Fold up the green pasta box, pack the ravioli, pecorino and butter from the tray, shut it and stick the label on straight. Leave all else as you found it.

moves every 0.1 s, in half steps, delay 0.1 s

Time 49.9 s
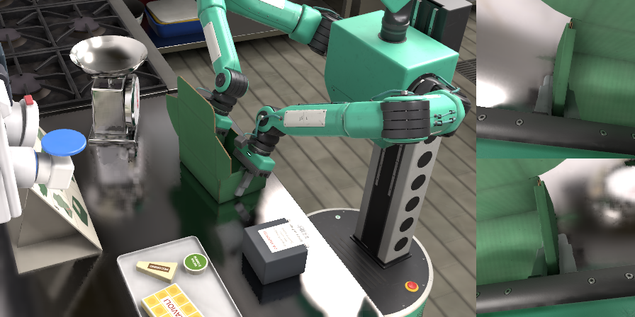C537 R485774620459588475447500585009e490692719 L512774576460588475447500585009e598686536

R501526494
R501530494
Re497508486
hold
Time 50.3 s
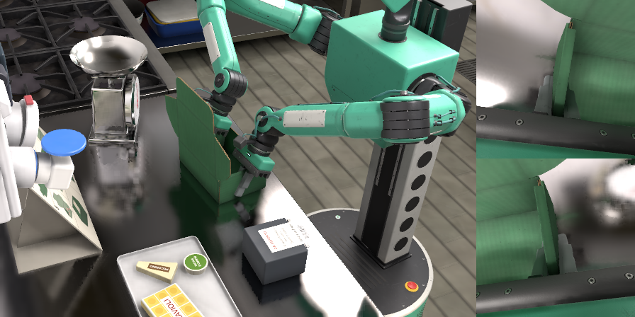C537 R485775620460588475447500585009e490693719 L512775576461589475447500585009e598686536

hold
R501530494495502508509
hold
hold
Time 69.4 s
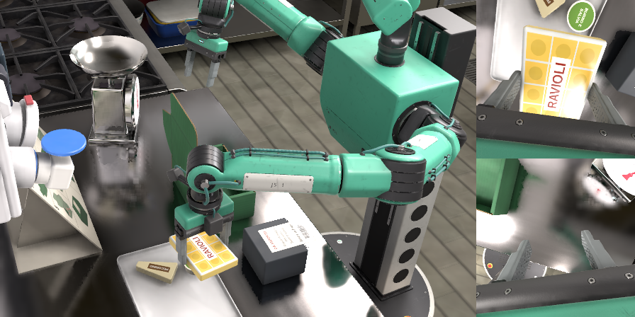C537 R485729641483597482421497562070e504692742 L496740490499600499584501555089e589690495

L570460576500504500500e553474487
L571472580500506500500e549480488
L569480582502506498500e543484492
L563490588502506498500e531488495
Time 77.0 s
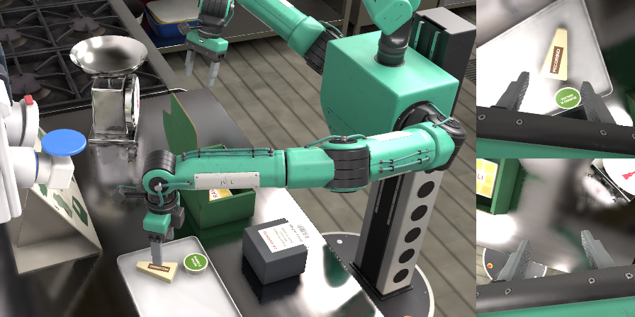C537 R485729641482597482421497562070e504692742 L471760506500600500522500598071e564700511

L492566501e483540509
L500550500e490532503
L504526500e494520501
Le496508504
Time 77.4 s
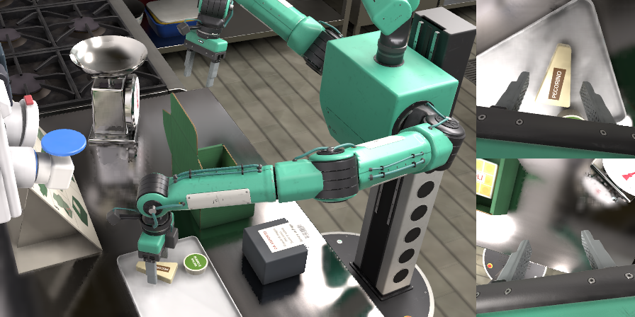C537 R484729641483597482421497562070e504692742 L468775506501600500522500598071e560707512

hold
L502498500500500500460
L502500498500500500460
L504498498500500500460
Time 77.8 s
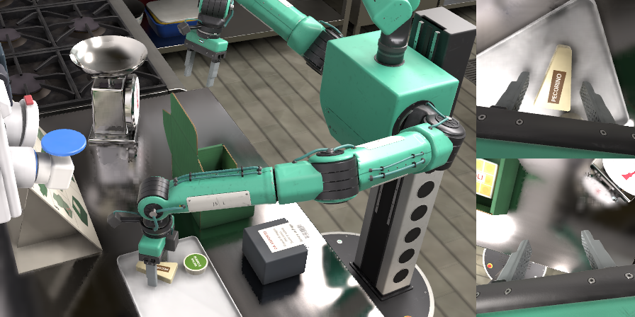C537 R484729641482597482421497562070e504692742 L468776506500600500522500598063e560707512

L504498498500500502460
L504498500500500502490
L504498500500500500490
L502498500500500500490
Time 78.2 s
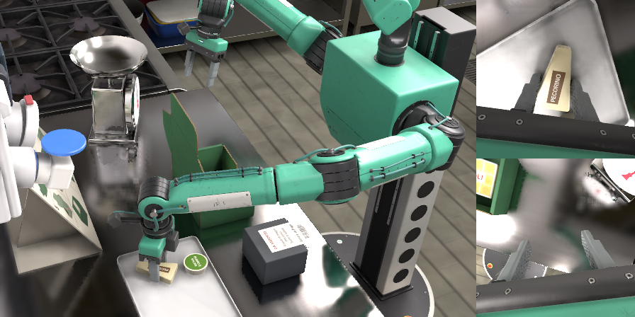C537 R484729641483597482421497562070e504692742 L468776506500600500522500598042e561707512

hold
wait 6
L504498498
hold
hold
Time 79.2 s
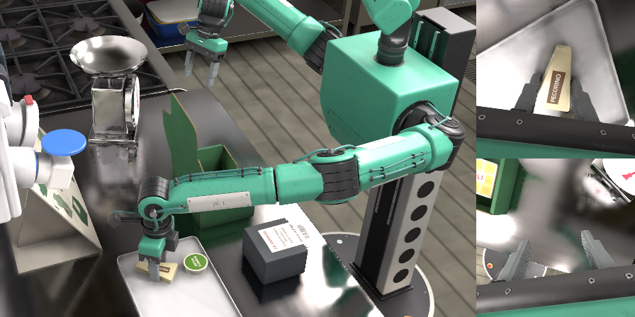C537 R484729641483597482421497562070e504692742 L468776506500600500522500598042e561707512

hold
L504470500
L504440500
L510414501
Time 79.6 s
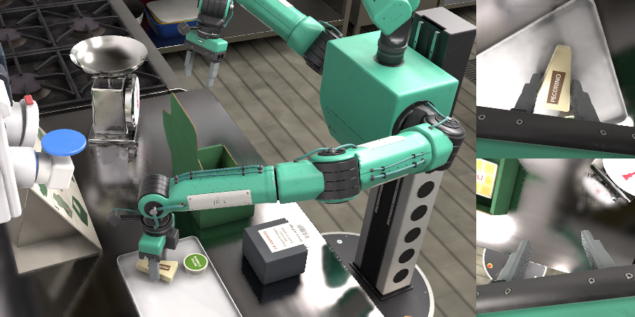C537 R484729641483597482421497562070e504692742 L468772506500600500522500598042e561706512

L524406500500498500500e516454499
L550416498500492500500e542442480
L577432497500488500500e566444460
L595448496500488500500e581452449
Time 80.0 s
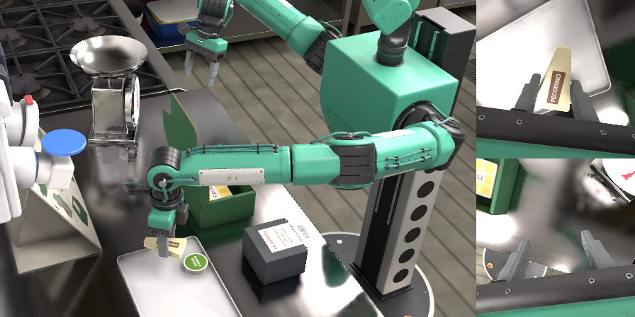C537 R484729641483597482421498562070e504692742 L476755506500600499518501598042e567696510

L600458501502486498500e585460451
L601466513502484498500e584464457
L598472527500484498500e581468467
L595480544500484498500e572472476
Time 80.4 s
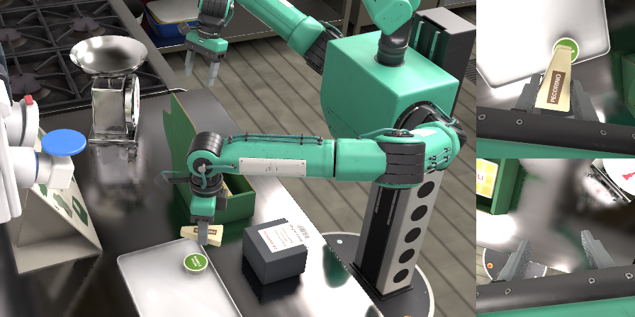C537 R484729641483597482421497562070e504692742 L496746508499600499507501600042e587685499

L587484560502484498500e562476483
L576490573502486498500e547476492
L565496584500486500500e530476501
L548500595500484500500e509476511
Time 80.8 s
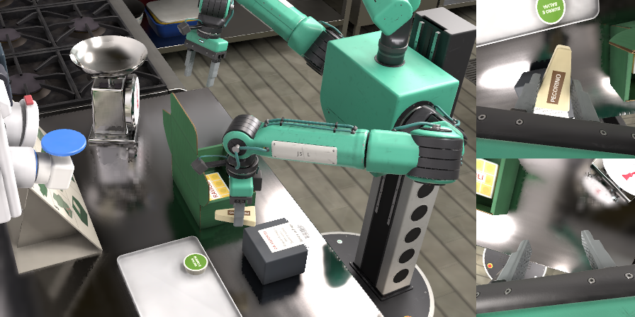C537 R485729641483597482421497562070e504692742 L514744521500600500496500600042e601679495

L531500601502484498500e488476521
L509502603502484498500e465476533
L491502604500484500500e448476542
L475504602500484500500e435478551
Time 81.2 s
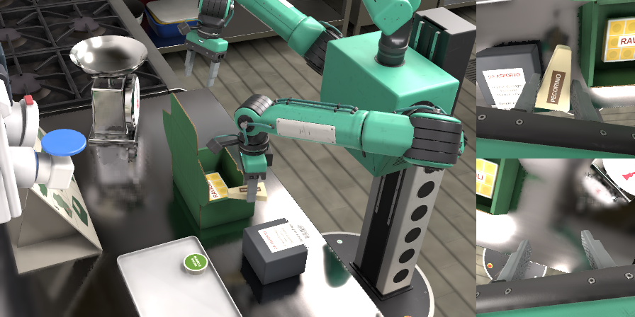C537 R485729641483597482421497562070e504692742 L518744542500600500484500599042e601673499

L463504599502484500500e427482558
L454504594502484500500e424490562
L450502592500486502500e426494566
L448502590500486502500e428498570
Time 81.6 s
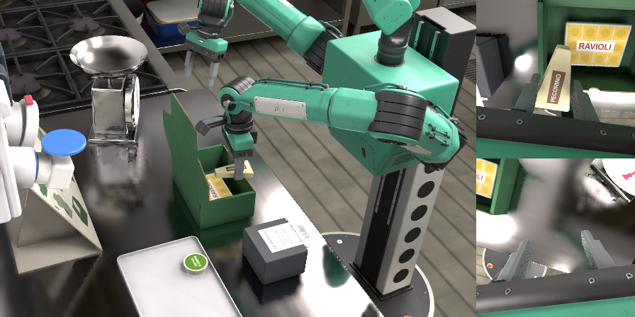C537 R484729641483597482421497562070e504692742 L509745564501600500472500596042e586668511

L448506588502486502500e430502570
L453526578502488502500e432512564
L462546565500490502500
L479572538500494500500
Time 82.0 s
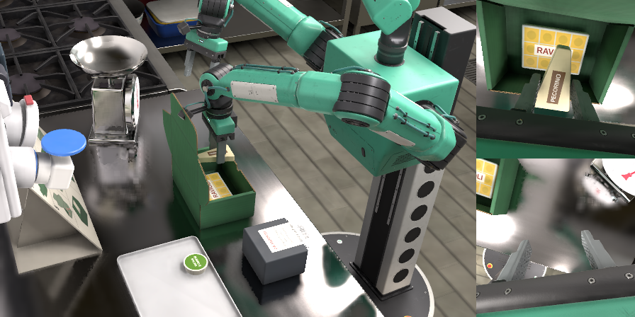C537 R484729641482597482421497562070e504692742 L498749582500600500463500593042e571668526

L493586513e463540511
L502578498e476532502
L504556498
L504540500
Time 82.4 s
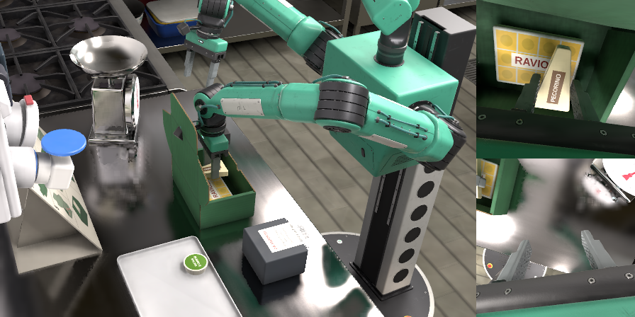C537 R484729640483597482421497562070e504692742 L496766585500600500461500592042e563675531

L504530500500500500510
L502516498500500502509
hold
hold
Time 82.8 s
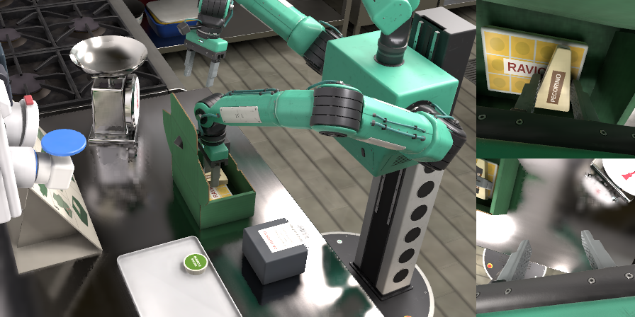C537 R484729641483597482421497562070e504692742 L496771585500600500461500592042e561678531

hold
hold
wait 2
L500472498
L498444496e512482501
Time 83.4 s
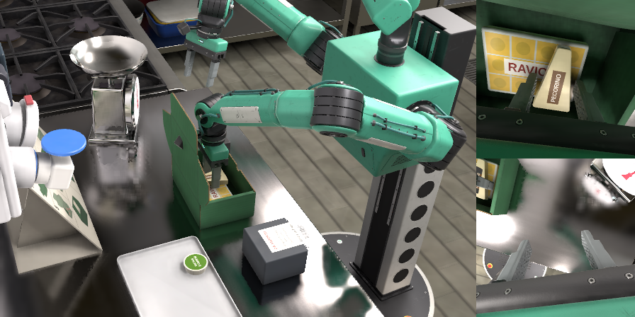C537 R484729641483597482421497562070e504692742 L496772585500600500461500592051e561678530

L494420495e518472504
L495408494e520470502
L504410476e527472488
L516424455500498498504e538476473
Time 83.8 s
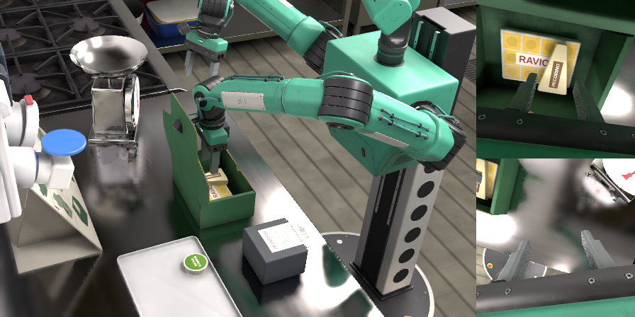C537 R484729641483597482421497562070e504692742 L494756584499600500461500592051e565672531

L532454431e548484456
L543480415500498500503e555494441
L548492410e558500435
L548494410500498500503e560504439
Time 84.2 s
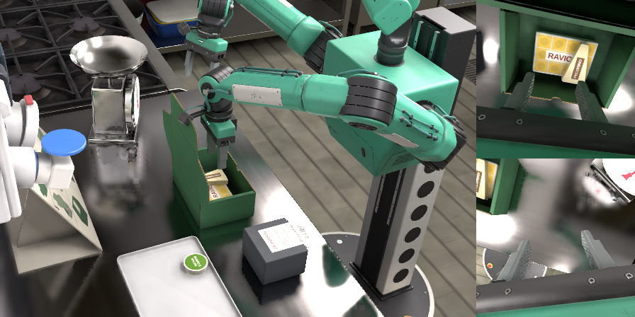C537 R484729641483597482421498562070e504692742 L500746571500600500460500592058e576668521

L546494410500496500500e559506443
L544494407500496498503e559510445
L538494405e556512451
L531496402498498500503e552516456
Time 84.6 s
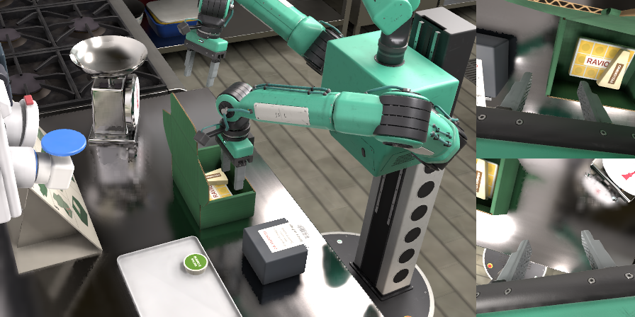C537 R484729641483597482421498562070e504692742 L510744551500600500458500591064e590669508

L517496401498496500500e541520461
L505496400500496500503e527532462
R502498500 L486496402e509536471
L470498407500498500504
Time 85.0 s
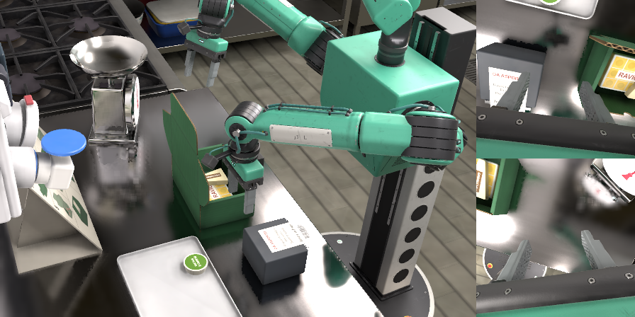C537 R485729641482597482421497562070e504692742 L513744530500600500456500590070e600673499

L453504416498496500500
L442512429498496500503
L437530462498496500500e438526517
L440546497e434524524
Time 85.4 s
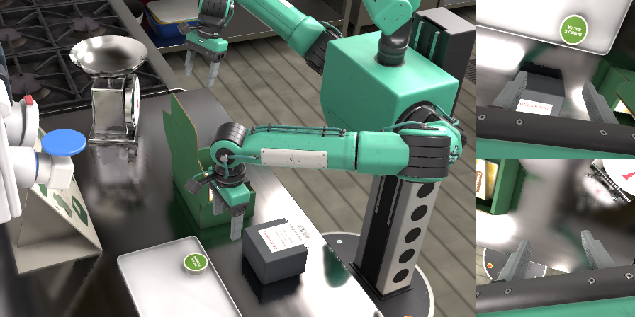C537 R485729641482597482421497562070e504692742 L504745511500600500454500589077e595680497

L452544520e444522523
L468534525500498502500e458518516
L486516517
hold
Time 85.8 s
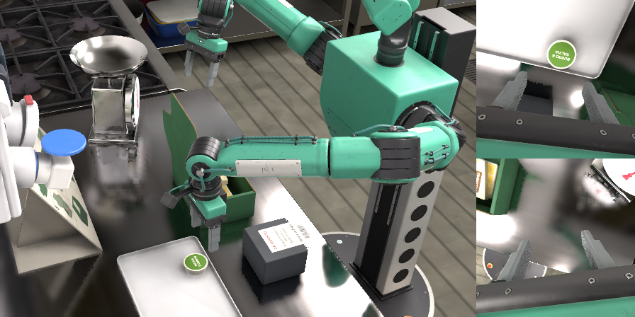C537 R484729641483597482421497562070e504692742 L493754512500600500452500588077e585684501

L502498502
hold
hold
hold
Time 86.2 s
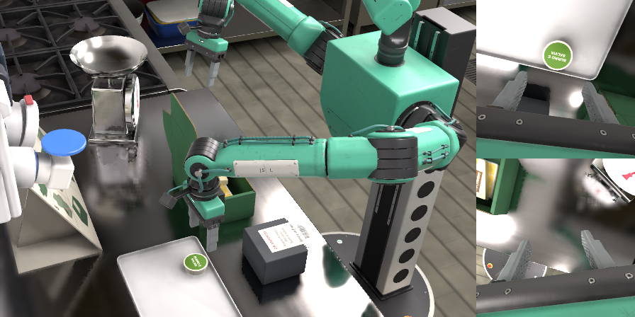C537 R485729641482597482421497562070e504692742 L493755513500600500452500588077e584685501

L494524495
L487552491e477550490
L485572489
L489578489
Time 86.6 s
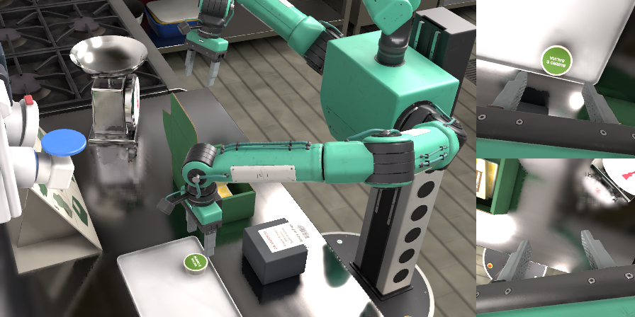C537 R485729641482597482421497562070e504692742 L491760513500600500452500588077e582689500

L494568495
L500550500
L502526500
hold
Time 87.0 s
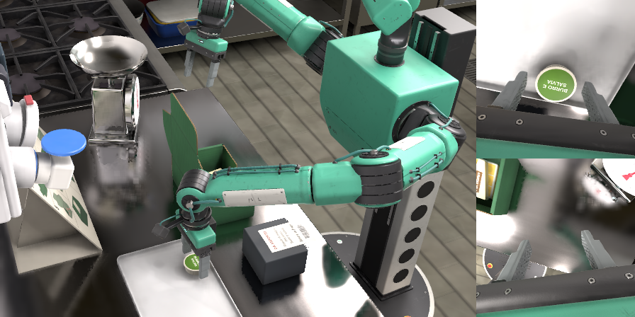C537 R484729641483597482421497562070e504692742 L489775511500600500452500588077e578698499

hold
L504498500500500500460
L504498500500500500460
L502498500500500500460
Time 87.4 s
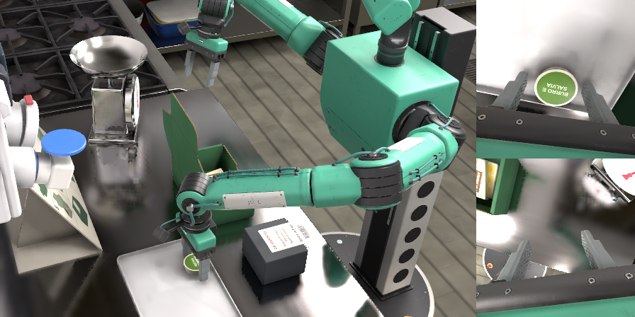C537 R484729641482597482421497562070e504692742 L489776511500600500452500588067e578698498

L502498500500500500490
L502498500500500500490
L502498500500500500490
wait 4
L502472500
